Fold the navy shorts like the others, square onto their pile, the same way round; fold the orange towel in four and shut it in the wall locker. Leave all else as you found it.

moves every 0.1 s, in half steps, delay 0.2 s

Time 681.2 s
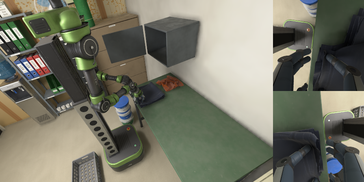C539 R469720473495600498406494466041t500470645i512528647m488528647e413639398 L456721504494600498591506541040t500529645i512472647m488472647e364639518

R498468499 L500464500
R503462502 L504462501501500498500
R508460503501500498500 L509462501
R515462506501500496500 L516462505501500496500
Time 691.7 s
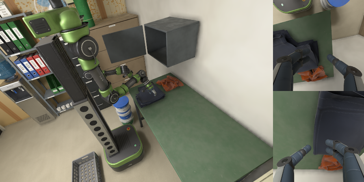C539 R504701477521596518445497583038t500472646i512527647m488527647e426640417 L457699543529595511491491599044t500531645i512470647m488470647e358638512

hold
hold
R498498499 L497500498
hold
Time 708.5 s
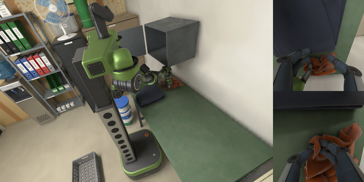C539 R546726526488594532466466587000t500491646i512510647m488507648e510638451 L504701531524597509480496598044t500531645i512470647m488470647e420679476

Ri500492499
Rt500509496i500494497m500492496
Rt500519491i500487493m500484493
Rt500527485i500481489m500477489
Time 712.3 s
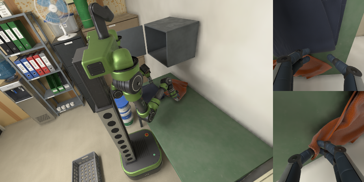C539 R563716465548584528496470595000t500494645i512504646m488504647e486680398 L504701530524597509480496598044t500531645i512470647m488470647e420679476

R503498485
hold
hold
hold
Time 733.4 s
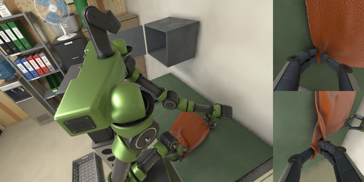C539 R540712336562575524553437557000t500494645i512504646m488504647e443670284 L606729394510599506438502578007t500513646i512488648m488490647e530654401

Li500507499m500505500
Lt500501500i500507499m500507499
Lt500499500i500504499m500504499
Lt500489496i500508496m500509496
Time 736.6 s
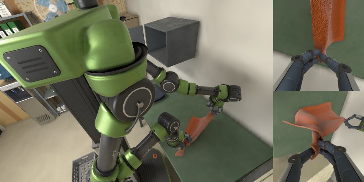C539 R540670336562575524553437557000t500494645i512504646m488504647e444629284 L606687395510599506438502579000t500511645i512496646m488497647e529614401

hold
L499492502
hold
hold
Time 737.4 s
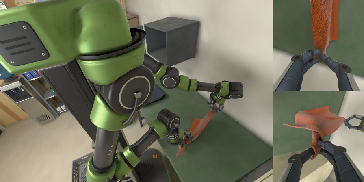C539 R540666336562575524553437557000t500494645i512504646m488504647e443623284 L606684394510599506438502579000t500511645i512496646m488497647e530608401

hold
R497498500501502498500 L488496506503498490500
R499496502 L479494512507494478500
R500496500502504497500 L471492519508490469500
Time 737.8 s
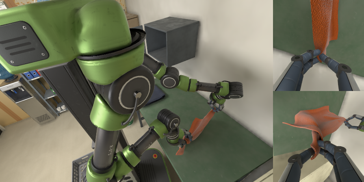C539 R540666336562574524553437557000t500494645i512504646m488504647e443623284 L606684395511599506438502578000t500510645i512496646m488497647e529609401

R500494500502506497500 L469488525509488467500
R502494501504508498500 L468486531506486468500
R503494502504508498500 L465486534504484468500
R504496501505508496500 L461484536502482470500
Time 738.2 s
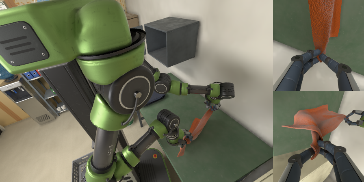C539 R540665335564573524554435554000t500494645i512504646m488504647e443623284 L601682398528595512434510575000t500510645i512497646m488497647e515621404

R504496501505508496500 L460484538501482468500
R503496500507510498500 L454482539500482470500
R503494500507510498500 L452482539497482470500
R506492499508510496500 L448482541494480471500
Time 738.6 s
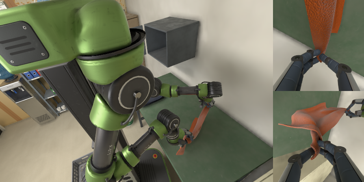C539 R541665336566571523555433549000t500494645i512504646m488504647e442623284 L595679404544589516430522568000t500510645i512497646m488497647e501629409

R506492499506510495500 L446482540491480471500
R506494499508510496500 L442480539490480473500
R504494501508512496500 L441480536487480473500
R506494499508512496500 L437480536487480473500
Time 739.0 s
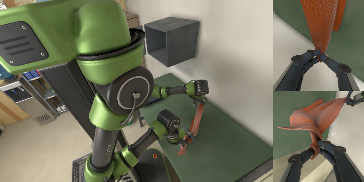C539 R543664335569569522556430544000t500494645i512504646m488504647e442623285 L588677410554582518428535559000t500510645i512497646m488497647e490633413

R506494499508512496500 L435480532486480475500
R506494499508512496500 L433478530485482477500
R506494499508512496500 L431478526482482477500
R506492499508510496500 L429478525482482477500
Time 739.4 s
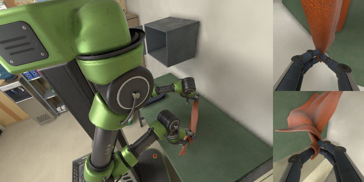C539 R544663335572566520558426536000t500494645i512504646m488504647e441623285 L577673417565573519428552546000t500510645i512497646m488496647e470636419

R506492499508510496500 L430478521481482479500
R506494499508510496500 L431478519480484480500
R507494500508512496500 L432478515480484480500
R508494499509512494500 L433480513479484482500
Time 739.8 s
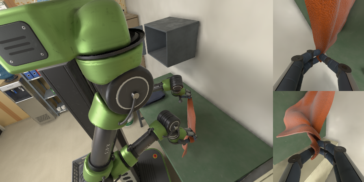C539 R545662335575564519558424529000t500494645i512504646m488504647e440622286 L565669420572567518431565532000t500510645i512497646m488496647e454636423

R507494498508510496500 L434480509480484483500
R507494498508510496500 L435482507479486485500
R506494499506508495500 L438482504479488487500
R506494499506508495500 L440482501479488487500
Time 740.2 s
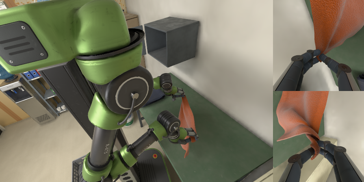C539 R547661335577561517558421522000t500494645i512504646m488504647e440622286 L555666422577562517436574519000t500510644i512497646m488496647e443634424

R506496499506508495500 L444482499481490489500
R506496499507508498500 L448484497483490490500
R506496499507508498500 L452486497481490491500
R506496499505508496500 L456488495483492493500
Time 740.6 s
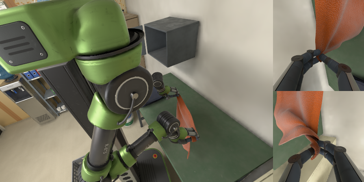C539 R548660335580558516556419516000t500494645i512504646m488504647e439622286 L546663422580558515440580506000t500510644i512497646m488496647e429629426

R506496499505506496500 L461488496485492494500
R503498500504506498500 L465488494486494495500
R503498500504504498500 L472490494488494496500
L481494496
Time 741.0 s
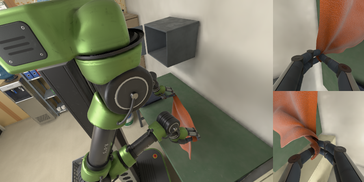C539 R549660334581556514555417511000t500494645i512504646m488504647e439622286 L538661421581556514444583495000t500510644i512497646m488496647e419624427

hold
hold
hold
hold
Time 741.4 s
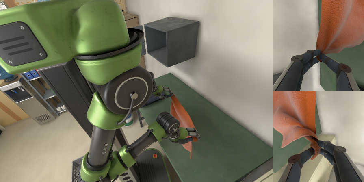C539 R549660334582556514555417509000t500494645i512504646m488504647e439622286 L535660421582556513445583491000t500510644i512497646m488496647e414621428

hold
R501500498 L502500501
L503500500
R503500500
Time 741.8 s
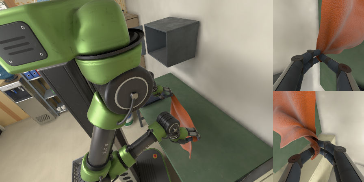C539 R549660334582556514555417509000t500494645i512504646m488504647e439622286 L535660421582556513445583491000t500510644i512497646m488496647e414621428

hold
hold
hold
L500500500
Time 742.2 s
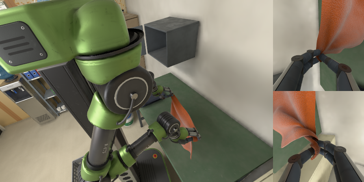C539 R550660334582556514555417509000t500494645i512504646m488504647e439622286 L535660421582556513445583491000t500510644i512497646m488496647e415622428

hold
hold
hold
hold
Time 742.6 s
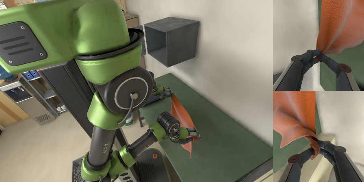C539 R549660334582556514555417509000t500494645i512504646m488504647e439622286 L535660421582556513445583491000t500510644i512497646m488496647e415622428

hold
hold
L500500500
hold
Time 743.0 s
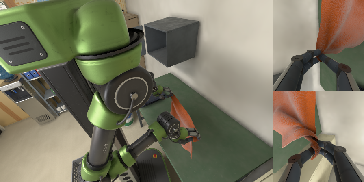C539 R550660334582556514555417509000t500494645i512504646m488504647e439622286 L535660421582556513445583491000t500510644i512497646m488496647e415622428

hold
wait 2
B498499502
B489495513
B475489530
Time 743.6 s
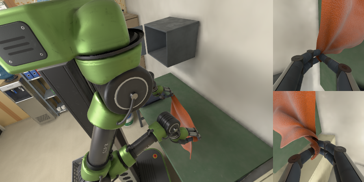C539 R549660334582556514555417509000t500494645i512504646m488504647e439622286 L535660421582556513445583491000t500510644i512497646m488496647e415622428

B461483546
B453479555
B453479554
B461482546
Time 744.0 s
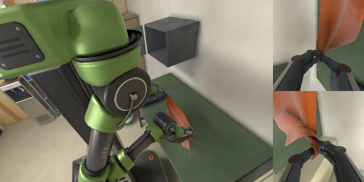C539 R543660338580556521554417515000t500494645i512504646m488504647e436622280 L520660422580556521446583485000t500510644i512497646m488496647e401621420

B475489530
hold
hold
hold
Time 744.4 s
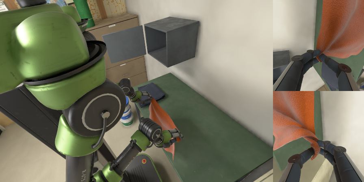C539 R528659336578555531551416520000t500494645i512504646m488504647e433622268 L496659417578555531449584480000t500510644i512497646m488496647e380622401

hold
hold
hold
hold
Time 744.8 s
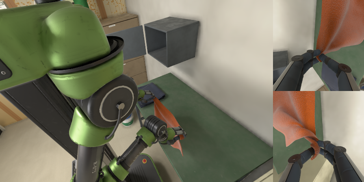C539 R533660339577556530552417521000t500494645i512504646m488504647e433622268 L501660421577556530448583479000t500510644i512497646m488496647e380622402

hold
hold
hold
hold
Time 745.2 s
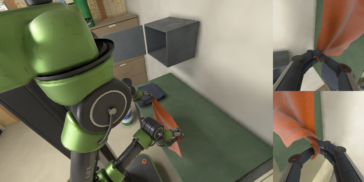C539 R530659337577555531552417520000t500494645i512504646m488504647e433622268 L498660419577556530448583480000t500510644i512497646m488496647e380622401

hold
hold
hold
hold
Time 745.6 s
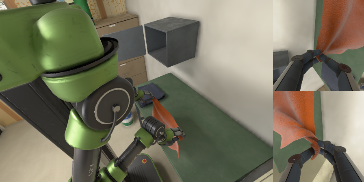C539 R531660338577556531552417521000t500494645i512504646m488504647e433622268 L499660420577556530448583479000t500510644i512497646m488496647e380622401

hold
hold
hold
hold
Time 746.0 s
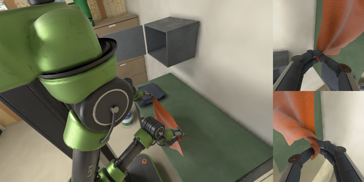C539 R531660338577556531552417521000t500494645i512504646m488504647e433622268 L499660419577556530448583479000t500510644i512497646m488496647e380622401

hold
hold
hold
hold
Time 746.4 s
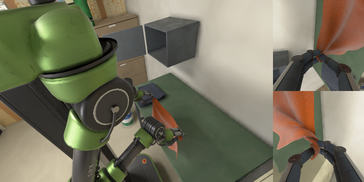C539 R531660338577556531552417521000t500494645i512504646m488504647e433622268 L499660420577556530448583479000t500510644i512497646m488496647e380622401

hold
hold
hold
hold
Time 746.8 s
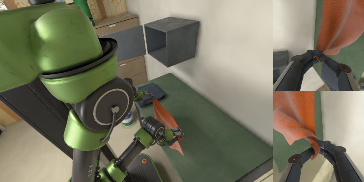C539 R531660338577556531552417521000t500494645i512504646m488504647e433622268 L499660420577556530448583479000t500510644i512497646m488496647e380622401

hold
hold
hold
hold
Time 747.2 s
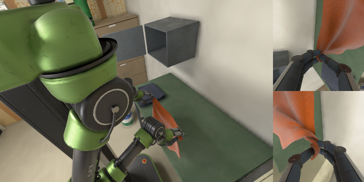C539 R531660338577556531552417521000t500494645i512504646m488504647e433622268 L499660420577556530448583479000t500510644i512497646m488496647e380622401

hold
hold
hold
hold
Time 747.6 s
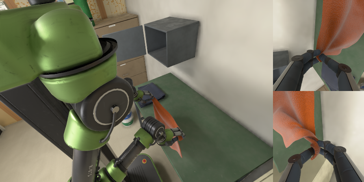C539 R531660338577556531552417521000t500494645i512504646m488504647e433622268 L499660420577556530448583479000t500510644i512497646m488496647e380622401

hold
hold
hold
hold
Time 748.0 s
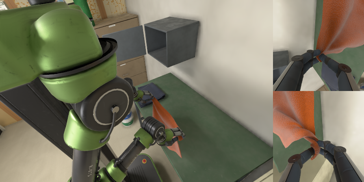C539 R531660338577556531552417521000t500494645i512504646m488504647e433622268 L499660420577556530448583479000t500510644i512497646m488496647e380622401

hold
hold
hold
hold
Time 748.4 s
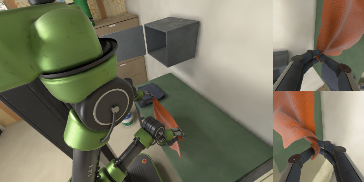C539 R531660338577556531552417521000t500494645i512504646m488504647e433622268 L499660420577556530448583479000t500510644i512497646m488496647e380622401

hold
hold
hold
hold
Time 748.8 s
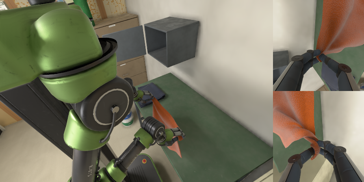C539 R531660338577556531552417521000t500494645i512504646m488504647e433622268 L499660420577556530448583479000t500510644i512497646m488496647e380622401

hold
hold
hold
hold
